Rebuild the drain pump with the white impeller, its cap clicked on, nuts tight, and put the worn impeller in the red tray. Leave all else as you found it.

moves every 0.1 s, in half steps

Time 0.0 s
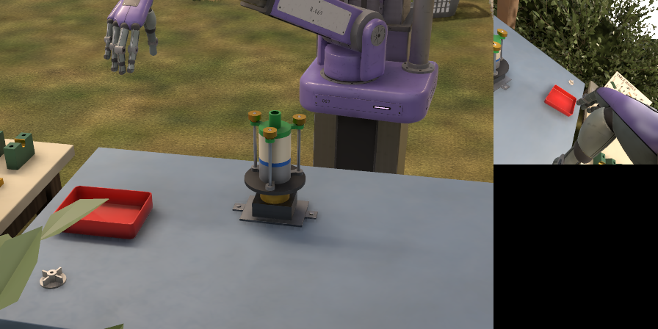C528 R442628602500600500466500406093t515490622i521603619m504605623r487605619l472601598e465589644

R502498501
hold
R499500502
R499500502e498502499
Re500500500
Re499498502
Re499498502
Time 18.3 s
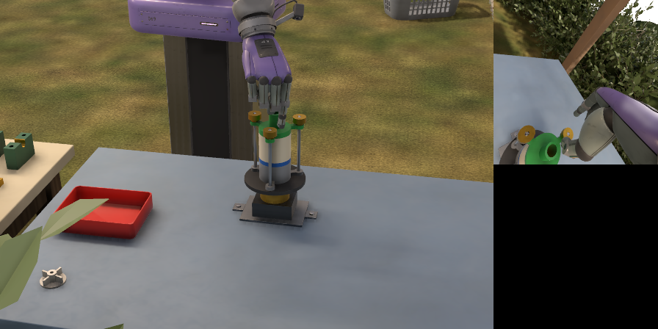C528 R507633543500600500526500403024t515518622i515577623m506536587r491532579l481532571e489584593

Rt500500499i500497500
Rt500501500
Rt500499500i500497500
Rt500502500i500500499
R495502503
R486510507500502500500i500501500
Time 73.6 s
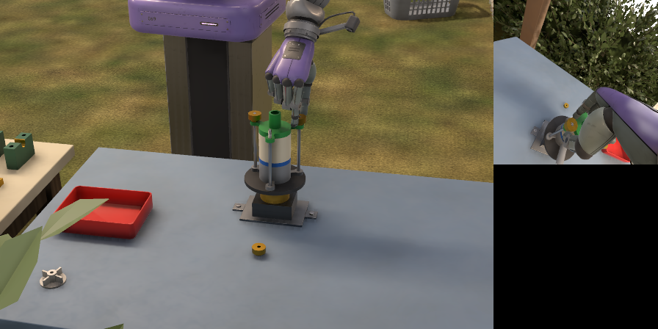C528 R518640557501600501453501412011t516526621i515570623m506534580r492529573l482531564e512589606

R500498500499612504500i501492500
R500496500499578504500t499504500i500497500m500502504
R500496500499538502500t499500500i500496500
R498498501t501508498i500494499
R498498501502498501500t503521493i503481495m500499496r500499496l501500497
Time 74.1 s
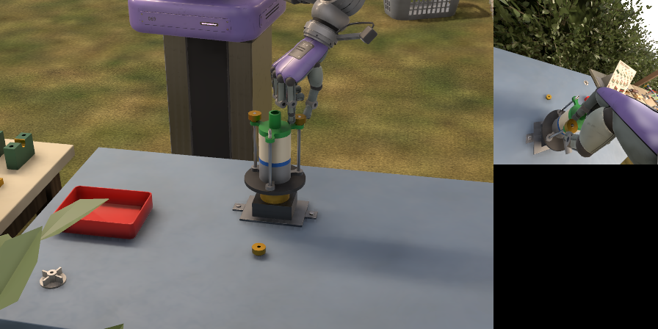C528 R518640557500600500419500441007t514528622i515564622m506536587r491531578l482532570e524589598

R498498501502490501500t504532486i505470489m500498496l502499496
R498498501500478500500t505533484i506468487m500498496r500499496
R500498500500442500500t505534484i505468487m500498496r500499496l502500496
R499498502500406500500m501498496r500499496l502500496
R497498503500386500500m501499496r500499496
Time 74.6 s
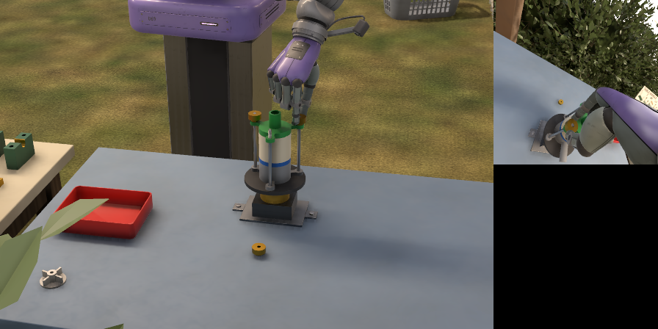C528 R518640557500600501456501410002t513531622i516563622m507533580r492530572l484531563e517589604

R497498503499380498500m500499496r500499496l501499496
R498498501499382498500i505467486m500499496r500499496l500499496
R498498501499384498500m500499496r500499496
R498498501499382498500m500499496r500499496l500500498
R498498501499380498500t506531485m500499496r500500496
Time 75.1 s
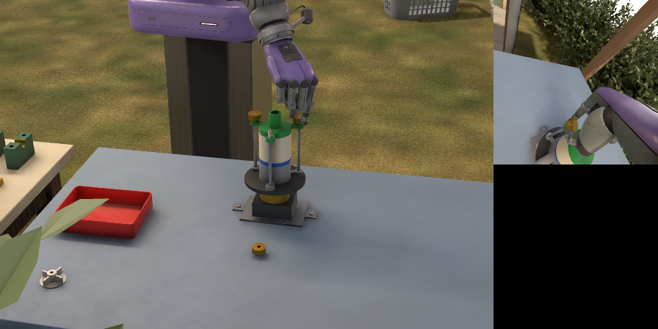C528 R518640557499600500555501417001t513532621i517563623m507532574r492528567l483530558e494589604

R498498501501380498500
R498498501501390498500m500500497r500500497l500501499
R498496501501428496500
R497496503501468496500
R497498503t506531484m500501499r500501497
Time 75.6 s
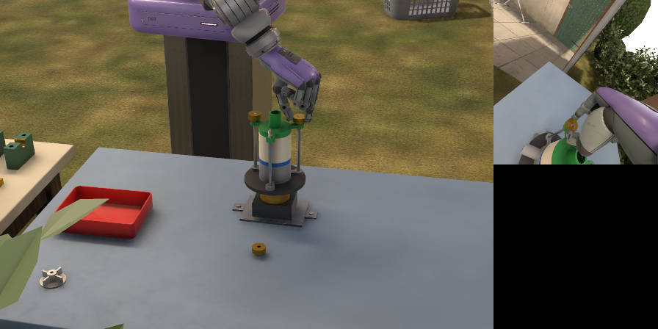C528 R518640557500600499594499466001t514531621i517563622m507532571r492528565l483531556e484590588

hold
hold
R497498503502506501500t504517494i502482495r500500499
R497498503502518501500t500499500i500499500m500499500r500499501
R497498503502556501500i500501500
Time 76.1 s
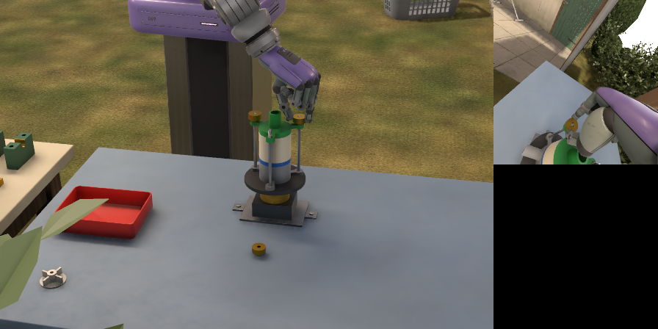C528 R518640557500600500592500461003t513531621i516565623m507533570r492529564l483531556e484590589

R498498501499592502500t500499500
R499498504499614502500t500499500
R499498502498618501500t500498500i500499500
R499498502498620499500t501494500i500503500m500500501
R499496502498620501500t501493500i499506500m500501507r500500503l500500502
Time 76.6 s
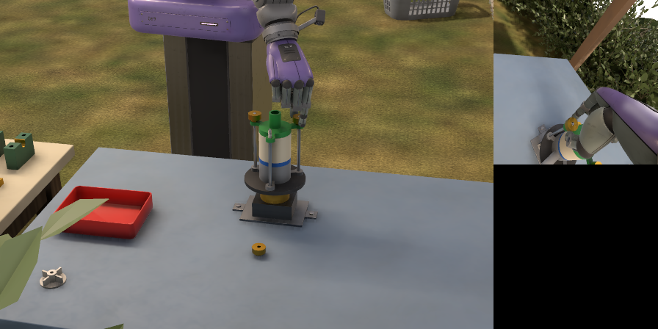C528 R518640557501600501514501401008t513527621i516568623m507532571r492528565l483531557e497590606

R499496502498620501500t502495500i499507499r499502507l500500509
R500496500498620501500t501502500i499496499m499504515r499503512l499501514
R500498500499620502500t501505500i500493499r499503510
R500496500499612504500i500493500
R500496500499578504500t500504501i500495500
